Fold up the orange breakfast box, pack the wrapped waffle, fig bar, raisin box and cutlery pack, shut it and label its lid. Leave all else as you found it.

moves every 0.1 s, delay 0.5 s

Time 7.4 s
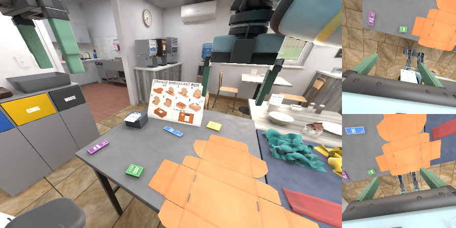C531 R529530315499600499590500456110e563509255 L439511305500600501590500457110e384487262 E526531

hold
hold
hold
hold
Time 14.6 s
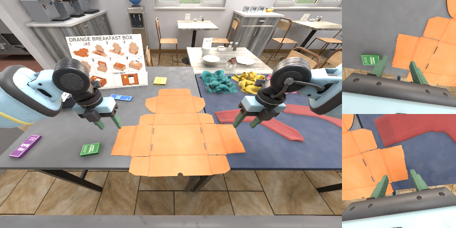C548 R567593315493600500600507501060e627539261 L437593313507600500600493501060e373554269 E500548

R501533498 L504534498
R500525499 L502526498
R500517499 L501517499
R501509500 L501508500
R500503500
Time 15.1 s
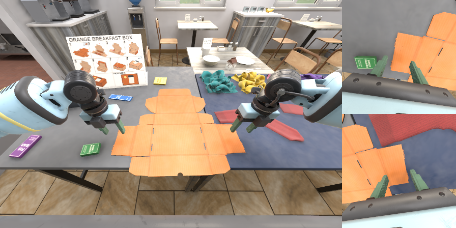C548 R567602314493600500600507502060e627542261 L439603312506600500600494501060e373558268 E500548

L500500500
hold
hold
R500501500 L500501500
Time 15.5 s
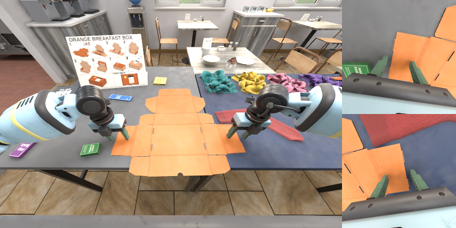C548 R567612314493600499600507501060e627547261 L439612312506600500600494501060e373563267 E500548

R500502500 L500502500
R500503500 L500503500
R500503500 L500503500
R500503500 L500503500
R500503500
R500503500
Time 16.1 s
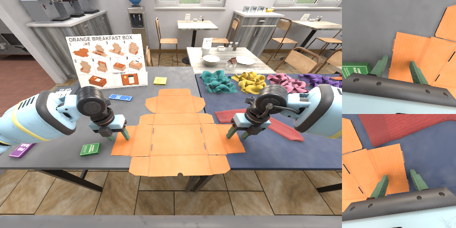C548 R567612314493600500600507501060e627547261 L439613312506600500600494501060e373563267 E500548

R500503501
hold
hold
R497503501 L504502500500500499500
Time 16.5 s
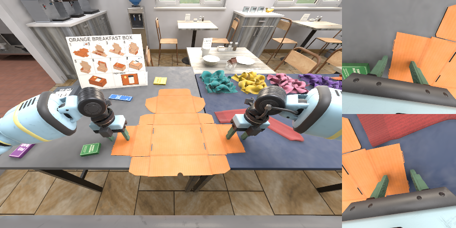C548 R567614314493600500600507501060e627547261 L439613312506600500600494501060e373563267 E500548

R493502501 L507502500
R490502501 L511502500
R489501501500499502500 L511502501
hold
L504501500500500498500
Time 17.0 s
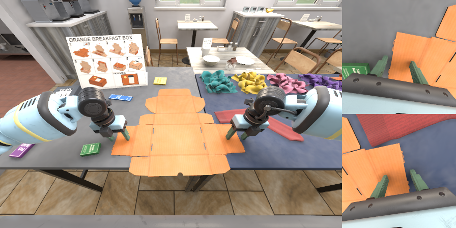C548 R567614314494600500600506501060e627548262 L439613312506600500600494501060e374563268 E500548

L504501500
hold
R497501500 L503501500
R493501500 L499501500
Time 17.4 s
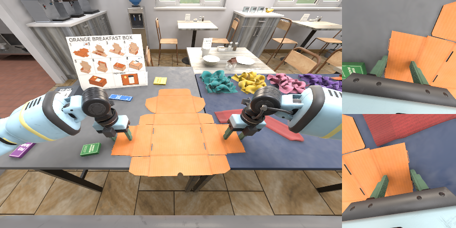C548 R564614314494600500600506501061e626548263 L442613312506600500600494502061e375564269 E500548

R490500500500500501497 L496500500500500499497
R488492500 L497492500500500499500
R488482500500499503496 L504483500500500497496
R486473500500499506500 L512473500500501494500
R481469499500499510494 L520468500500501491494
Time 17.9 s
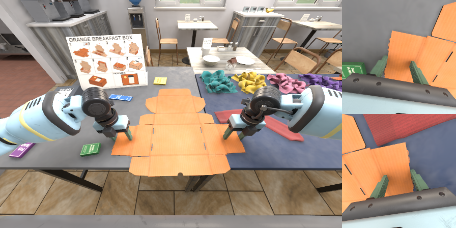C548 R564614314494600500600506501061e625548263 L442613312506600501600494502061e375564269 E500548

R474470499500499513500 L527470501500501487500
R470477499500499514500 L531476500500501486500
R478488500499500510500 L523488500500501489500
R490499500
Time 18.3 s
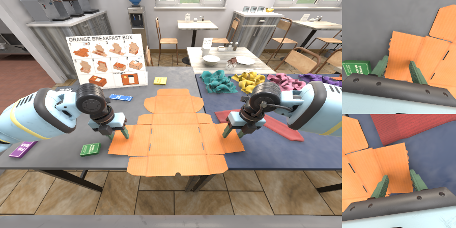C548 R562611314494600500600506501058e625547264 L440610312506600500600494503057e374563268 E500548

R496503500500500503500 L504503500
hold
hold
R510504509500499494508 L491504509500500506508
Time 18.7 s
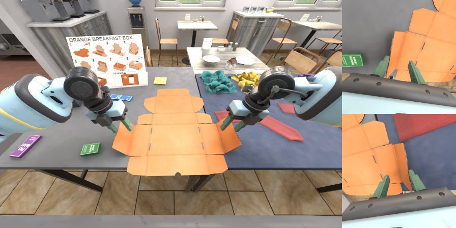C548 R553597314480598500598520502053e625544265 L449596312520598501598480502052e375560271 E500548

R519503521500499488500e490492512 L481504520500500512500
R513501538503500489500e483491520 L486502537502500511500e515490516
R499500549506501494500e476495525 L499500548505500506500
R487503556508500497500e470500528 L512503556508500503500
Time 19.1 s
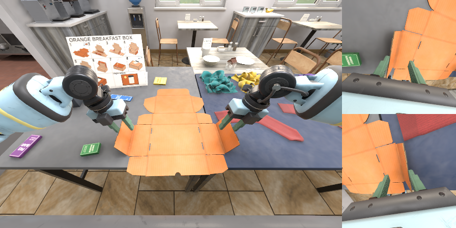C548 R552596314478598500598522501052e624544265 L450595312522598501598478502052e375560271 E500548

R480506560510500499500e466503529 L520507560511500501500
R476509562511500500500e463505528 L523509561512500500500
R475509561512500500500 L523510561512500500500
R476509560512500501500 L523510560511500500500
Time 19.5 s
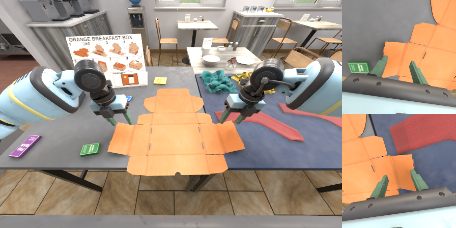C548 R557597325491600502600509502060e620541270 L445596323508600503600491502060e379557275 E500548

R478514555510500501500 L521515555510500500500
R484522544507500500500 L516522543507500500500
R489527531 L511529530
R493526517 L507527516
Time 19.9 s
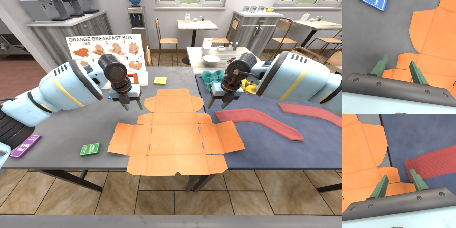C548 R548600350493599515600507503060e606543282 L453599348507598516600493501060e393557284 E500548

R496520506 L504520506
R498511501 L502510501
L501507500
hold
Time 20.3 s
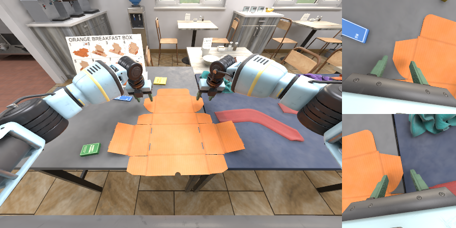C548 R540607371492596526600507504060e588547291 L460606369507596527600493500060e411559291 E500548

hold
R496503501 L505505500
R492502501 L509504501
R489502501 L513503501
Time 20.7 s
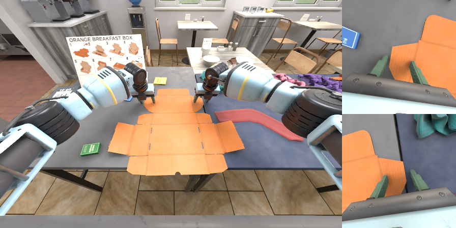C548 R538614374492596527600507504061e582552293 L462612372506596528600494500060e416562293 E500548

R490500501500500501497 L515501501500501498497
R493494501 L511494501
R492485500500499503500 L509486500500501497496e500491502
R486475499500498506496 L513476499500502494500
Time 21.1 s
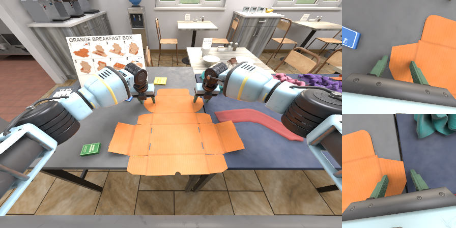C548 R538614374493596527600506504061e582552293 L462612372505596528600495500061e417562293 E500548

R487471499500498508494 L513471499500502491496
R484473499500497511500 L517473500500503489500
R478477499499496513496 L522477501500503487496
R472485500499496514500 L529484500500503486500
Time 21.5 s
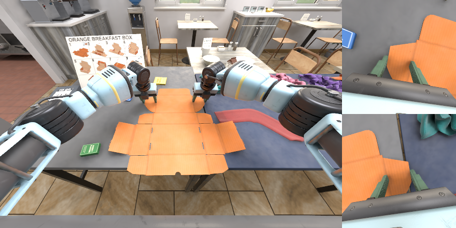C548 R536612374494596527600505503059e580551293 L464611373505596528600495500056e419561293 E500548

R468492500500497514500 L532492500500504486500
R468503499500497512500 L532503500500504488500
R472510499500497509500 L528511500500502491500
R482517499 L518518499
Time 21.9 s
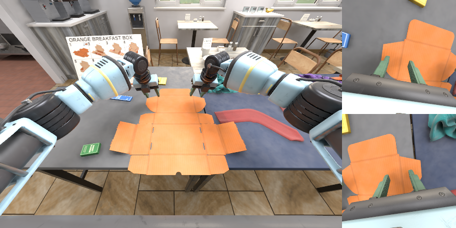C548 R529601373480594527598519508048e581548293 L472599372519594528598481496047e419557294 E500548

R492520500 L508520500
R499520500500501499500 L501520500
R502517501500501498500 L498516500501500501500e497504499
R502513500 L497513500500500502500
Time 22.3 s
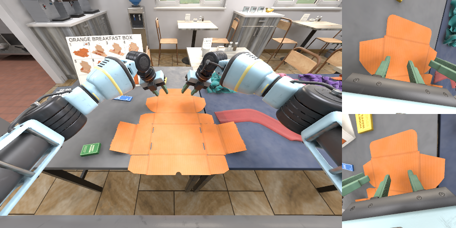C548 R516599373461589524592537512048e579550294 L485598372538589526593464491047e422559294 E500548

R501511500500500498500 L498510500500499502500
R501505500 L500506499
R500502500
hold
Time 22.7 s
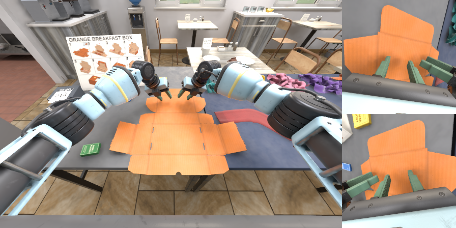C548 R512607373460588524592538512048e575555294 L488605372539588526592462491047e426563293 E500548

hold
hold
hold
hold
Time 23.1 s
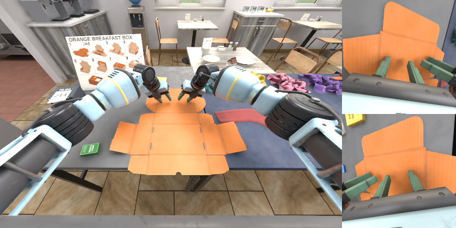C548 R513610373462589524592536512048e575556294 L488609372537589527593464491047e425564293 E500548

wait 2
R512493500500502496503 L497494501500500504504
R526488500500504492513 L491487502500500508513
R537490500500505490500 L479489503500499511500
R542498500500505488500 L466496502500497513500
R545501500500504486500 L457501502500496514500
R543503500500504486500 L457502502500497513500
R532507500500503490500 L468507501500498510500
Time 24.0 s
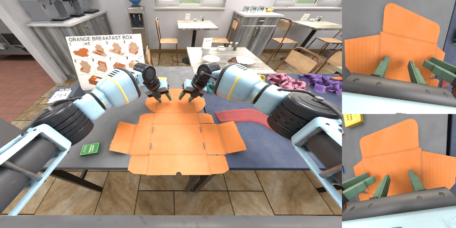C548 R515609373464590525593534511051e576555293 L487608372535590527594466491051e426563293 E500548

R518512500500502494500 L482512500500498506500
R507516500 L493516500
R501517500 L499517500
R499511500 L501511500
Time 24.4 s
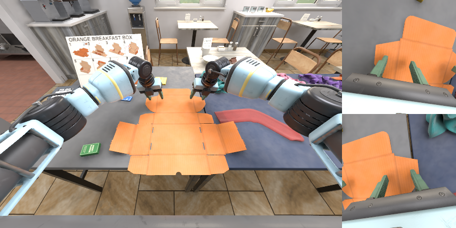C548 R534607373485595527599515504061e583551292 L472605373515595528599485496060e422559294 E500548

hold
hold
R496504500 L504503499499500500500
R492503500 L507503499
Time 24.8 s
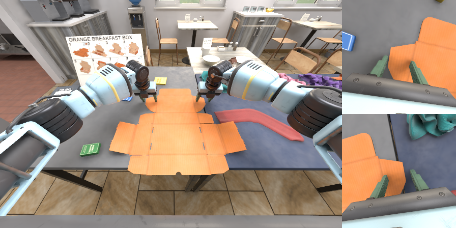C548 R541612373493596527600507501061e585551292 L465611373507596528600493498060e419560293 E500548

R488503500499499501500e492498503 L511503499
R487503501 L511502499e506498502
L506502500
R493503500 L506502500
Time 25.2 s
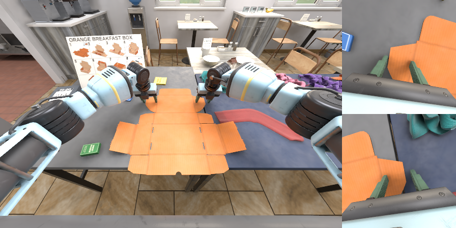C548 R541613373493596528600506501061e584552292 L465612374507596529600493498060e420561293 E500548

hold
hold
R493495500500499502497 L506494500500501498497
R492486500500499503493 L507486500500501497495
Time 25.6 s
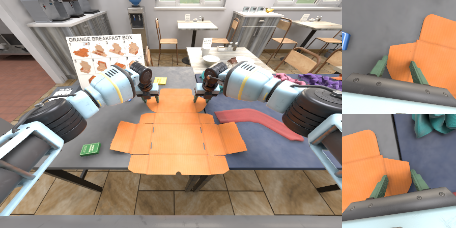C548 R539613373495596527600505501062e582551293 L467612373505596528600495498060e422561294 E500548

R487475500500498506500 L513475500500502493500
R486471499500497509497 L515471499500502491496
R484473499500497511500 L517472500500502489500
R478477500500497513496 L523477500500503488496
R471483500500496514500 L528484499500504486500
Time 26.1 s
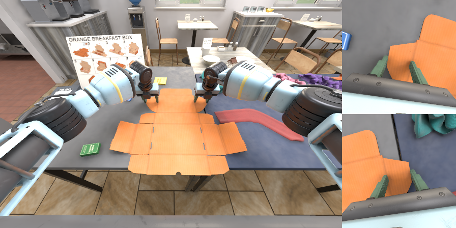C548 R539612373495596527600505501056e582551293 L466610373505596528600495498057e422560293 E500548

R468492500500496514500 L531492499500504486500
R467502500500496512500 L532502499500504488500
R471510500500497509500 L529510500500503491500e513507500
R482517500500499505500 L519518499500501495500
